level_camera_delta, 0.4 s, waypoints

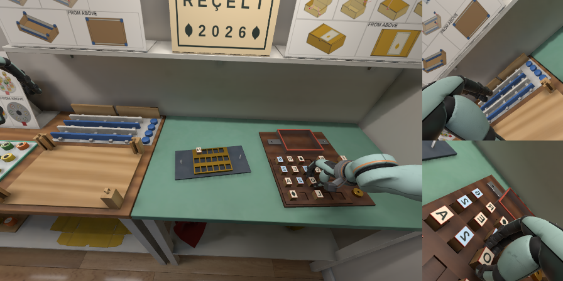R 348 473 305, 0 100 0, -3 0 100, 19, tips 13 23 104, 20 55 105, 6 56 105. L -353 180 274, -1 100 0, 13 0 -99, 81, tips 13 10 103, 18 -89 104, 3 -90 105. Base. Camera 509, 2 70 71, 100 -3 0

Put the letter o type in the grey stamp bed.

R476471508501499500485t502515496i499492498m499493497 L500500500 B500500500
